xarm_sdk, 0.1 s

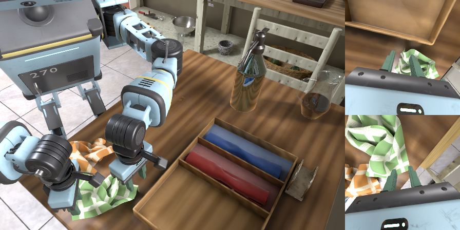R 626 -76 807, 0 -1 -100, 93 -35 0, 31. L 636 89 807, 0 0 -100, 42 -91 0, 39. Base. Camera 1019 4 1446, -63 33 -71, 47 88 0
right.set_servo_cartesian([626.1, -76.2, 806.7, 179.7, 0.4, 69.2])
right.set_gripper_position(240)
left.set_servo_cartesian([636.1, 88.7, 807.1, -179.8, -0.2, 25.0])
left.set_gripper_position(301)
base.move(0.0, 0.0, 0.0)

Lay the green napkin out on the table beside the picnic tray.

right.set_servo_cartesian([625.6, -79.3, 794.7, 179.7, 0.5, 68.2])
left.set_servo_cartesian([637.4, 84.6, 795.1, -179.8, -0.2, 25.0])
